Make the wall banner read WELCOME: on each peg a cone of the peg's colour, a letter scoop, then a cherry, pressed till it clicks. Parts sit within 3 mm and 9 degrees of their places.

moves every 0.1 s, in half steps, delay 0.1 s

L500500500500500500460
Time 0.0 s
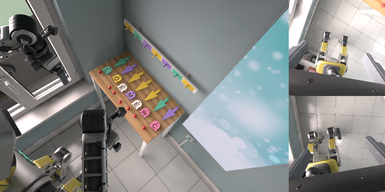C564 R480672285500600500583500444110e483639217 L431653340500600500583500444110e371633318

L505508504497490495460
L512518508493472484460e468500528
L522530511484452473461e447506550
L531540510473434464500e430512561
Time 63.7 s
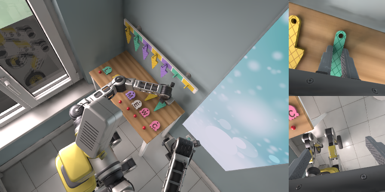C564 R552726280500600500555500416110e528693215 L561792379516597516570500428018e484753389

L477424483530502464500
L478420484538502458500
L480422488540502457500
L483424491540502457500
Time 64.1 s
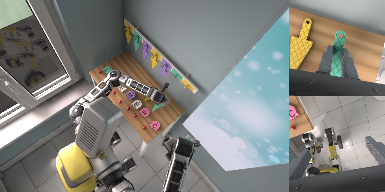C564 R552726280500600500555500416110e528693215 L556777376539585535569498427018e477748396

L485424494540502457500
L488422497541502455500e482472509
L490420497541502455500e485472507
L493418501540502457500e486476505
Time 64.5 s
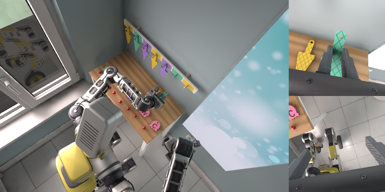C564 R552726280500600500555500416110e528693215 L553760374564554556567498426018e472743398

L495414504540502457500e488474501
L502410509540502457500
L507408512541500458500
L513414517536500462500
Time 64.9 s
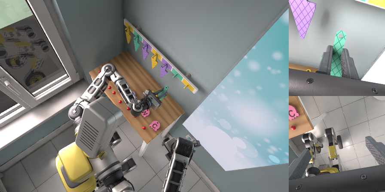C564 R552726280500600500555500416110e528693215 L552741375576513564565499424018e469737399

L519424521530500467500e491484502
L520450522518500478500
L519474518508500491500
L513492510
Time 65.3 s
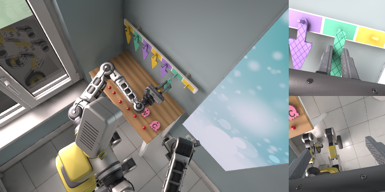C564 R552726280500600500555500416110e528693215 L555726379574481564565500424018e468734399

hold
hold
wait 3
L500502500
hold
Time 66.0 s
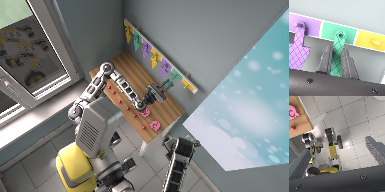C564 R552726280500600500555500416110e528693215 L557725380574480564565500424018e468735399

hold
hold
L501500502502500499500
L504500505
L508500507
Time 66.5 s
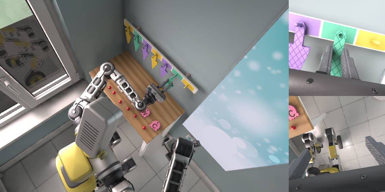C564 R552726280500600500555500416110e528693215 L557725381574479563565500424018e468735399

L508500507
L508500507
L509500508
L509500508
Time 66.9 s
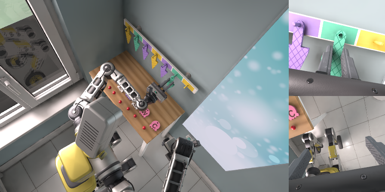C564 R552726280500600500555500416110e528693215 L559725382574479563565500424018e468735399

L509500508
L509502508
L511502507
L511502507
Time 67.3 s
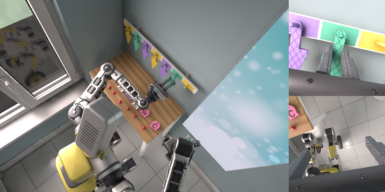C564 R552726280500600500555500416110e528693215 L561725384574478563565500424018e468736399

L509502508
L509502508500502500500e497494500
L509502508
L510502510
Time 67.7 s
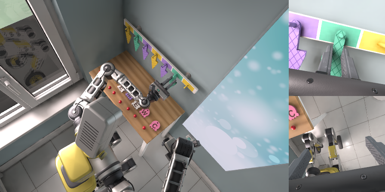C564 R552726280500600500555500416110e528693215 L563725385575478563564500424018e468736399

L509502508
L506502505
hold
hold
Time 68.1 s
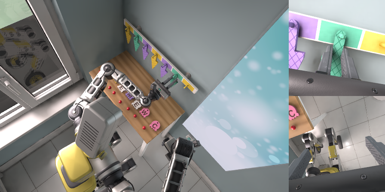C564 R552726280500600500555500416110e528693215 L564725387575478563564500424018e468736399

L500502500498500501518
hold
hold
hold
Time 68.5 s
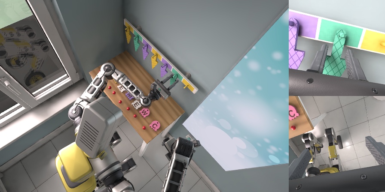C564 R552726280500600500555500416110e528693215 L564725387575479563564500424036e468736399

hold
L487500490498500501500
L466504473496500505500
L445524462488500517500
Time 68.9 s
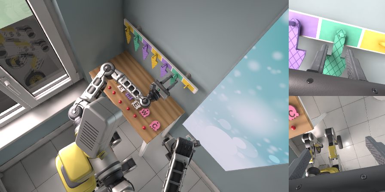C564 R552726280500600500555500416110e528693215 L562726385575480563564500424036e468736399

L431550460475500532500e483492508
L432574474465500543500e479498512
L442590494462500545500e472510516
L455600514461500548500e469522519
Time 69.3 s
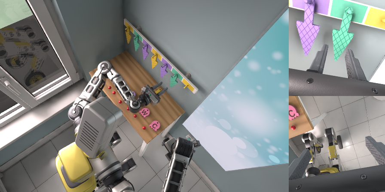C564 R552726280500600500555500416110e528693215 L548737378576511564564500423036e465735401

L466598524460500549500e466526521
L476594528460500549500e471524518
L485594532461500548500e475524514
L491594535460500546500e485526509
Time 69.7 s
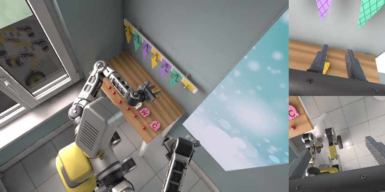C564 R552726280500600500555500416110e528693215 L542758384565554554564501423036e458740405

L498596537460500546500e494524505
L507590535463502544500e506522501
L515582532468502537500e519526495
L517564525478500527500
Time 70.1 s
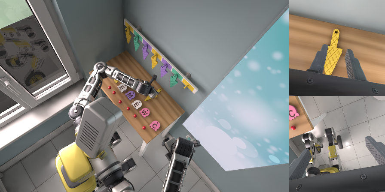C564 R552726280500600500555500416110e528693215 L542778391542584534563500422036e457745406

L513544517486500518500
L509522508493500508500
hold
hold
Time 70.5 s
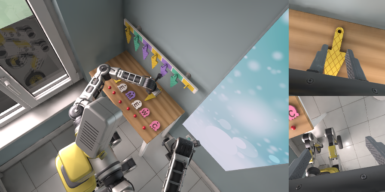C564 R552726280500600500555500416110e528693215 L545786394532591525563500422036e461749405

hold
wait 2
L500498503
hold
hold
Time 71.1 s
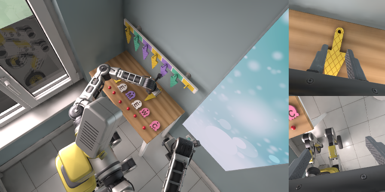C564 R552726280500600500555500416110e528693215 L545786395532591526563500422036e461749405

L500502500
L504512502
L506522505
L511530507
L511530507
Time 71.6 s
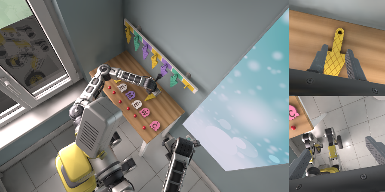C564 R552726280500600500555500416110e528693215 L545788395532591526563500422036e461750405

L508524507
L505514504
L503506500
hold
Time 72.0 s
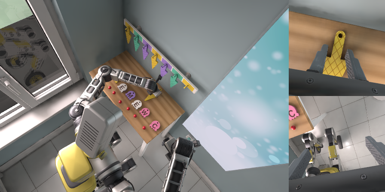C564 R552726280500600500555500416110e528693215 L547793396532591526563500422036e462752405

hold
L500500500500500500464
hold
hold
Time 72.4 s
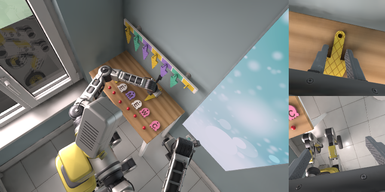C564 R552726280500600500555500416110e528693215 L547793396532591526563500422019e462752405

hold
L499496498
L494476492505498496500
L488450484510498490500
L490424470520500477500
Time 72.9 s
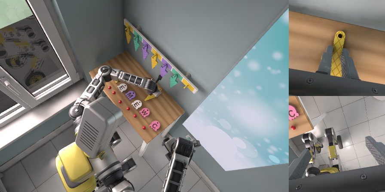C564 R552726280500600500555500416110e528693215 L547791396533591527563500423018e461752405

L492412458530500464500e484464505
L504412449537500456500e499468498
L514418449537500453500e515474491
L522424450537500453500
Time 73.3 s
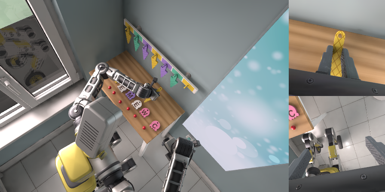C564 R552726280500600500555500416110e528693215 L546774387553573544563501423018e459745405

L526424449540500454500
L532426450540498454500
L533426451539498452500
L534424453540500451500e553480461
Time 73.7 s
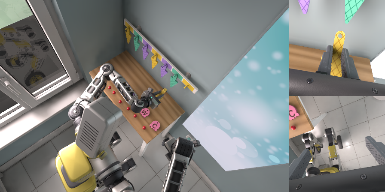C564 R552726280500600500555500416110e528693215 L551758377571536560564501423018e468741401

L537422453540500451500e552474457
L543416454539500452500
L547414459537500456500
L548418470533500461500
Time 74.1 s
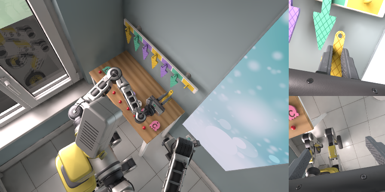C564 R552726280500600500555500416110e528693215 L559741366576491564565500424018e479737392

L546426484528500468500e524480469
L538450501517500479500e512482480
L527474509508502491500
L515492509
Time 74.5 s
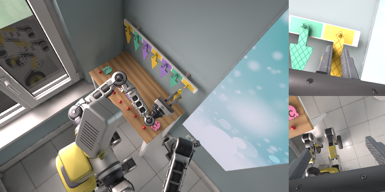C564 R552726280500600500555500416110e528693215 L569726363570461560565500424018e485733384

L504498505500500500500
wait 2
L500500500
hold
L501500502
L505500504
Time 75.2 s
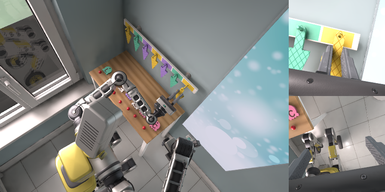C564 R552726280500600500555500416110e528693215 L571725364570460559565500424018e485733384

L508500507502500499500
L508502507
L509502508
L509500508
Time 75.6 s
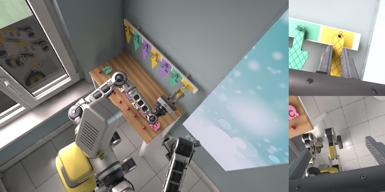C564 R552726280500600500555500416110e528693215 L572725365570459559565500424018e485733384

L509500508
L508500507
L509500508
L509500508
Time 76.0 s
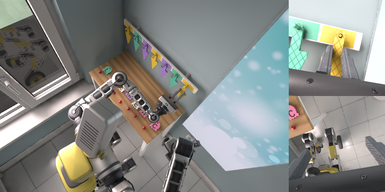C564 R552726280500600500555500416110e528693215 L574725367570459559565500424018e486734384

L511500507
L509500505
L508500507
L508500507
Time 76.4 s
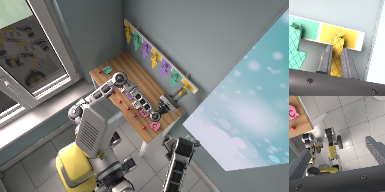C564 R552726280500600500555500416110e528693215 L576725368569459559565500424018e486735384

L509500508
L508500507
hold
hold
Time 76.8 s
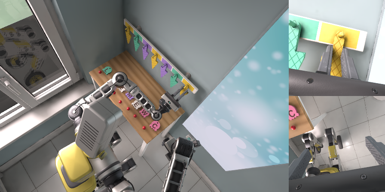C564 R552726280500600500555500416110e528693215 L578725370569459559565500424018e486735384

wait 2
L500500500500500500540
L500500500500500500540
L500500500500500500540
L500500500500500500511
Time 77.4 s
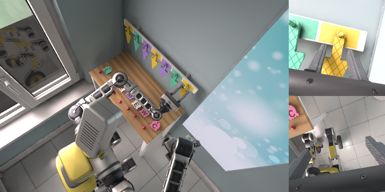C564 R552726280500600500555500416110e528693215 L578725370570459559565500424056e486735384

hold
hold
L496500495498500501500e499492498
L478502482497500502500e497490500
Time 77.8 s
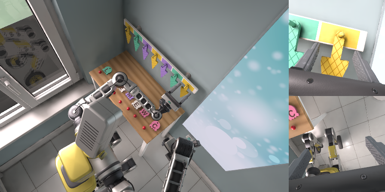C564 R552726280500600500555500416110e528693215 L578725370570459559565500424067e486735384

L457508465492500509500e492488503
L438524457480500526500e487488510
L428538457468500540500e489490509
L428548462462500545500e492498509
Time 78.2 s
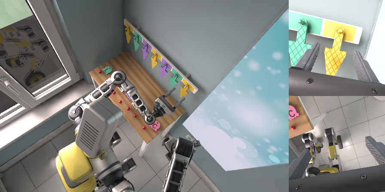C564 R552726280500600500555500416110e528693215 L567728362574475562564500423067e484733385

L431556470461498548500e496510508
L434560480460498549500e496518511
L439564487460500549500e489502511
L441566490460500549500e480482513
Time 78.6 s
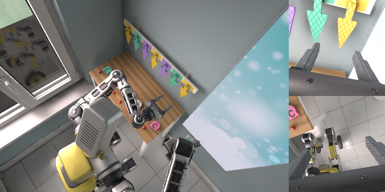C564 R552726280500600500555500416110e528693215 L553740356575520563564501423067e483734387

L442566494460500549500e469470516
L442566497458500550500e462468519
L443570499458500550500e457470523
L446572499458500550500e456476524
